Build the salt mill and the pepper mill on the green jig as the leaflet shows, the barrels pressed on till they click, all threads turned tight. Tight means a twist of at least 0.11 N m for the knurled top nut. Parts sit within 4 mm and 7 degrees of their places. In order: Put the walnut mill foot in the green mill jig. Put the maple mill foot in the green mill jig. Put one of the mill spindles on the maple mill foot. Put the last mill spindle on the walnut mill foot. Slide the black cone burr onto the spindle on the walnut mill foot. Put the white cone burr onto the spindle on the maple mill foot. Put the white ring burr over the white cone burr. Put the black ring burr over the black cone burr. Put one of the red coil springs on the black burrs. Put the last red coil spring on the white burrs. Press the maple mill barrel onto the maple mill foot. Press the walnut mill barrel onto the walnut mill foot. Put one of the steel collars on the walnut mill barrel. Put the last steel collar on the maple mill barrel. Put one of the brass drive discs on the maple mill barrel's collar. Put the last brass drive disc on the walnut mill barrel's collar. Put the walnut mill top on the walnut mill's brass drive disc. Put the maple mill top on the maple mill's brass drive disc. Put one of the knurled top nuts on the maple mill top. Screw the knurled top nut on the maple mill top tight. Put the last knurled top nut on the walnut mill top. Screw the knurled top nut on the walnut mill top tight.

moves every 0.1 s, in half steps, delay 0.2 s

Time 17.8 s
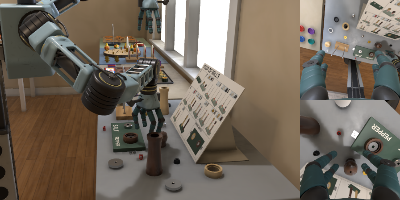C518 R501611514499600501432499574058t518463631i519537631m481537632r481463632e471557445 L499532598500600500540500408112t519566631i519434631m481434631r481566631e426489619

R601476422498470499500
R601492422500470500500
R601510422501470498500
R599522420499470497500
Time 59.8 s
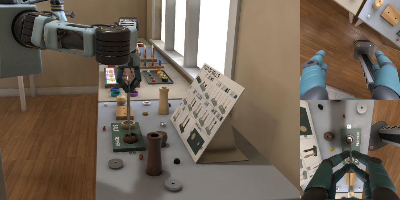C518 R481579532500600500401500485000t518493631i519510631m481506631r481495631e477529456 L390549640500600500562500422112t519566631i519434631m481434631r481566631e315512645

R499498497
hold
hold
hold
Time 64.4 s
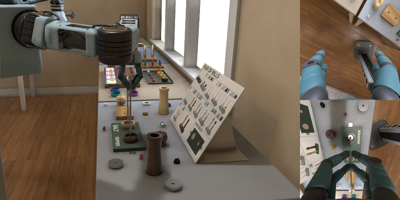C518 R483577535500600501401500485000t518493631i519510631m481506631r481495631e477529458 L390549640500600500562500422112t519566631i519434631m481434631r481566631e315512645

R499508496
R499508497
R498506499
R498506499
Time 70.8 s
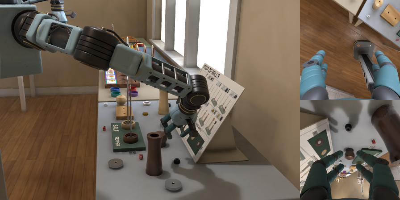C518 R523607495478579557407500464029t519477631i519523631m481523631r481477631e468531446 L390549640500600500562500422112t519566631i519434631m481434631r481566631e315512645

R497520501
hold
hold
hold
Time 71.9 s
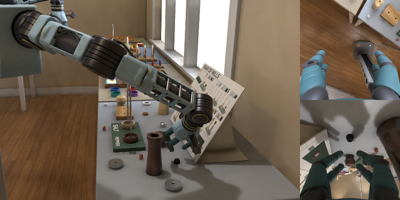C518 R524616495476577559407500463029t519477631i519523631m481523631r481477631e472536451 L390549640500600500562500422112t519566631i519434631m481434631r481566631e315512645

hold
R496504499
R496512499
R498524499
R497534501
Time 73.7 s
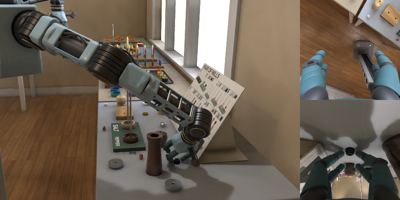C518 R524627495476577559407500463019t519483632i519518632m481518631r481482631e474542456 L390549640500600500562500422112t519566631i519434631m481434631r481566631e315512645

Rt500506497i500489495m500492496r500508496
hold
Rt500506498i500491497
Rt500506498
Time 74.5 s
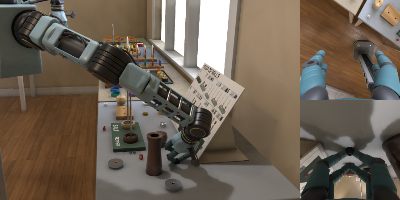C518 R524627495476577559407500463012t519486630i519514631m481507628r481493628e474542456 L390549640500600500562500422112t519566631i519434631m481434631r481566631e315512645

R489450520501496498500
R481432538501492498500
R474418559500490500500
R468408574500488500500
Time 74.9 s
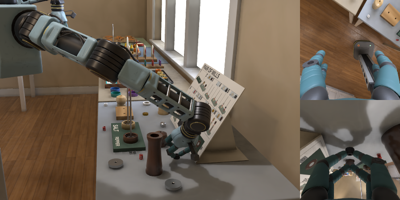C518 R523622497476577559408500462012t519486630i519514631m481507628r481493628e473539454 L390549640500600500562500422112t519566631i519434631m481434631r481566631e315512645

R465404583500486500500
R464402587502484501500
R460400586502484501500
R457400582502484501500
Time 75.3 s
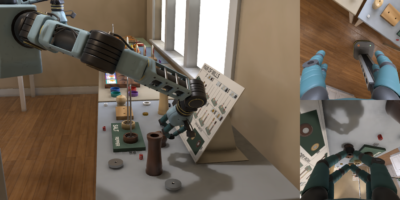C518 R518608509472577557410500456012t519486630i519514631m481507628r481493628e471532449 L390549640500600500562500422112t519566631i519434631m481434631r481566631e316512645

R447400573502484501500
R436402558500484500500
R422402541499484502500
R414402530501484503500
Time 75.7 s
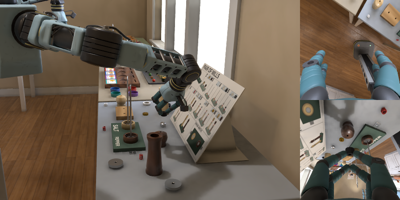C518 R511591522467577555415501448012t519486630i519514631m481507628r481493628e470529447 L390549640500600500562500422112t519566631i519434631m481434631r481566631e316512645

R406402521501484503500
R402402519502484501500
R405408518502484501500
R412418516501484503500
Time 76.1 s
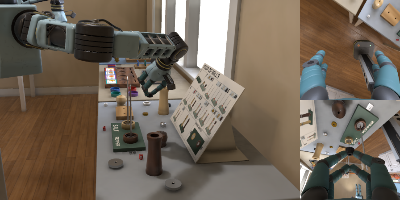C518 R497576527463577552419501441012t519486630i519514631m481507628r481493628e467525443 L390549640500600500562500422112t519566631i519434631m481434631r481566631e315512645

R426442513501486503500
R446472509
R466496505501494503500
R482508502
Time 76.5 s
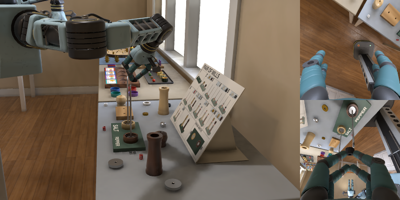C518 R484564529459577549424501435012t519486630i519514631m481507628r481493628e463523440 L390549640500600500562500422112t519566631i519434631m481434631r481566631e316512645

R492510499
R496508499
hold
hold
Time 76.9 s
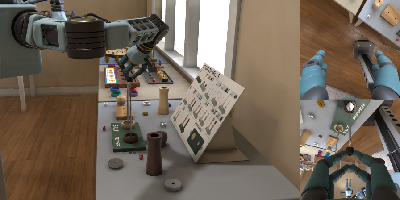C518 R481565530457577548425500433012t519486630i519514631m481507628r481493628e462523439 L390549640500600500562500422112t519566631i519434631m481434631r481566631e316512645

hold
Rt500507498i500489496m500497499r500503499
R498502499t500508497i500486495m500494498r500506498
R498506499
R499510497t500509497i500485495m500494498r500506498
R499510497
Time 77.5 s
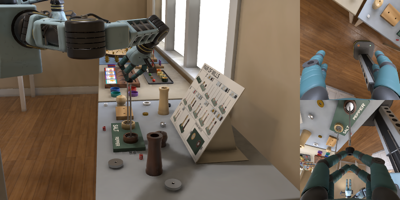C518 R481565530457576548425500433011t519486630i519514631m481506628r481493628e462523439 L390549640500600500562500422112t519566631i519434631m481434631r481566631e315512645

R499512497
R498512499
R498512499
R498512499498500499500t500506498i500490496m500496499r500504499
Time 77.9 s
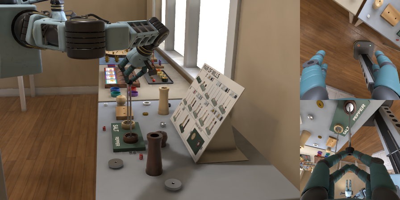C518 R481567530457576548425500433011t519486631i519514631m481506628r481494628e462523439 L390549640500600500562500422112t519566631i519434631m481434631r481566631e315512645

R498498499500500500500t500503499i500496498m500499500r500501500
hold
hold
Ri500495498
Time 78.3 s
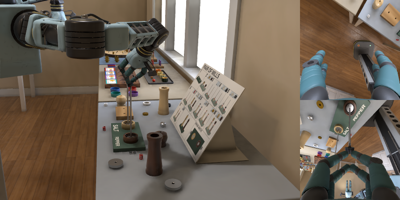C518 R481567530458577548425500433004t518489630i519510630m481506629r481493629e463523439 L389549640500600500562500422112t519566631i519434631m481434631r481566631e316512645

hold
hold
Rt500502500i500496499m500496499r500503499
Rt500503499i500495498m500495498r500505498
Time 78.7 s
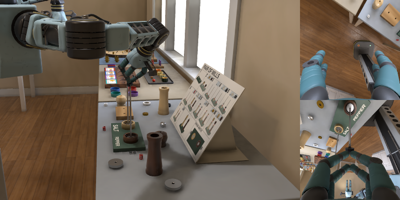C518 R481567530457576548425500433000t518491629i519507629m481507629r481493629e462523439 L390549640500600500562500422112t519566631i519434631m481434631r481566631e316512645

R499500497498500499500t500497502i500503502m500503502r500497502
Rt500501500i500498500m500497500r500503500
R499500496t500497502i500504502m500503502r500497502
R499500496t500499501i500504502m500503501
R500500494
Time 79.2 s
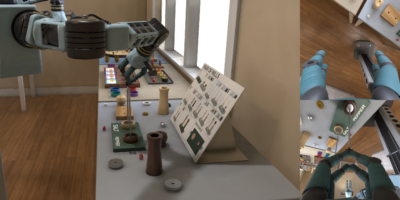C518 R481567530457577548425500433000t518491630i519507629m481507630r481492630e463523439 L390549640500600500562500422112t519566631i519434631m481434631r481566631e316512645

R500500494
R500500494
R500500494
hold
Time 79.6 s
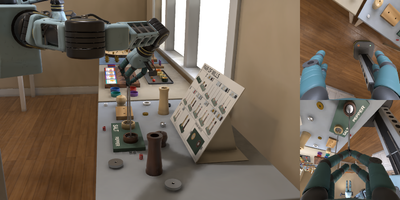C518 R482568529457577548425500433004t518490631i519510631m481510631r481490631e462523439 L390549640500600500562500422112t519566631i519434631m481434631r481566631e315512645

hold
hold
Rt500497500i500503500m500503500r500497500
Rt500486500i500514500m500514500r500486500
hold
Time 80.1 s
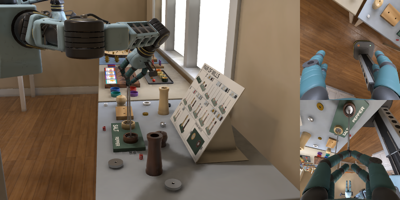C518 R482568528457577548425500433004t518490631i519510631m481510631r481490631e462523439 L390549640500600500562500422112t519566631i519434631m481434631r481566631e315512645

hold
hold
hold
hold
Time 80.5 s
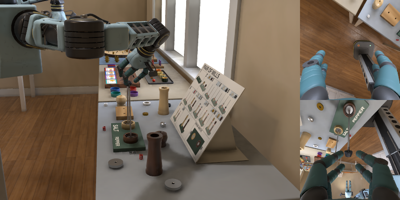C518 R482568528457577548425500433029t518477631i519522631m481522631r481478631e462523439 L390549640500600500562500422112t519566631i519434631m481434631r481566631e316512645

R498498499496500499500
R498498499494500494500
R497498503487500489500
R494500504479498482500
R494500506472498476500
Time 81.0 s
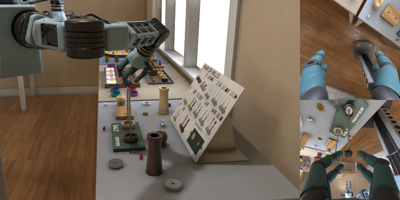C518 R482568528458578547425500434032t518476631i519524631m481524631r481476631e462523439 L390549640500600500562500422112t519566631i519434631m481434631r481566631e316512645

R493500508471500473500
R493498508469500473500
R493500508469500473500
R493500508469500473500
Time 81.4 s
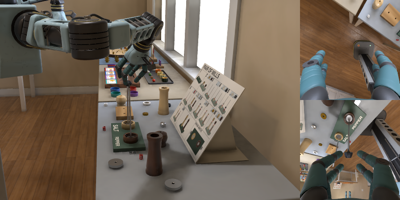C518 R481568529467588535426499433032t518476631i519524631m481524631r481476631e465523441 L390549640500600500562500422112t519566631i519434631m481434631r481566631e316512645

R493500508469500473500
R494498506475500474500
R496498505479500480500
R497498501487500487500
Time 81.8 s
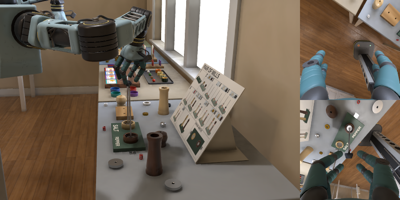C518 R481568530482596519426499433032t518476631i519524631m481524631r481476631e470525447 L390549640500600500562500422112t519566631i519434631m481434631r481566631e316512645

hold
hold
R498500499
hold
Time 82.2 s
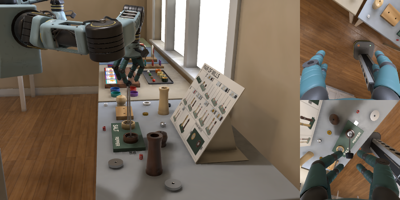C518 R481568531490599510426500433032t518476631i519524631m481524631r481476631e473525450 L390549640500600500562500422112t519566631i519434631m481434631r481566631e315512645

hold
hold
hold
R497500497
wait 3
